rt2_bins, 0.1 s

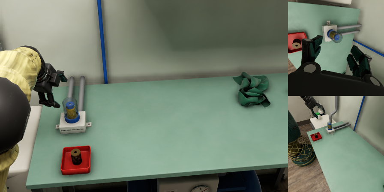R 621 -29 1138, 50 18 -85, 80 27 53, 84. Camera -6 -762 1824, 68 41 -61, 52 -86 0

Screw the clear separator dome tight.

0 127 128 128 126 127 129 64
